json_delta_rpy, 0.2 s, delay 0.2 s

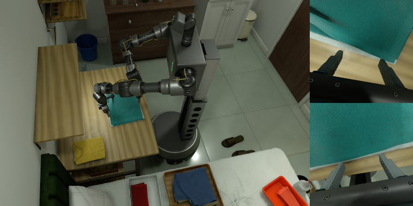R 352 -27 809, 0 -1 -100, 18 -98 1, 80. L 591 91 810, -15 -5 -99, -31 95 0, 83. Base. Camera 395 1133 2429, -9 -56 -82, -99 9 5

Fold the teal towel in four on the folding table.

{"right": {"position": {"x": 4.1, "y": 11.6, "z": -0.5}, "rotation": {"roll": 0.4, "pitch": 0.1, "yaw": 1.6}}, "left": {"position": {"x": -1.0, "y": 1.8, "z": -0.2}}, "base": {"forward": -3.2, "left": 0.0, "turn_left": -1.8}}
